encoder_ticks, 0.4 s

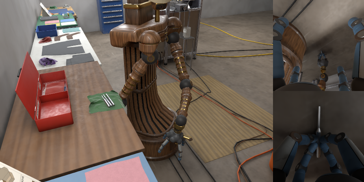R joints -29 -37 30 39 73 -18 -132, -111 -503 20, 0 0 -100, 44 90 0, 14, tips 0 -18 177, 16 2 176, 3 16 176, -16 -2 176. L joints -39 40 -52 58 41 -86 -137, 333 -390 410, -17 -3 -98, 79 -61 -12, 195, tips 0 109 179, 110 0 179, 0 -110 179, -110 0 179. Torso joints 99. Base. Camera 654 -1505 1599, -42 75 -51, 88 47 -3
1721,1625,2391,2493,2874,1841,547,14,0,-18,177,16,2,176,3,16,176,-16,-2,176,1602,2504,1459,2712,2509,1067,493,195,0,109,179,110,0,179,0,-110,179,-110,0,179,99,0,0,2048

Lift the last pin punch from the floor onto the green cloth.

1730,1606,2377,2530,2831,1837,601,0,0,-11,173,7,-8,172,-5,9,171,-6,5,171,1603,2503,1459,2712,2509,1067,493,195,0,109,179,110,0,179,0,-110,179,-110,0,179,99,0,0,2048
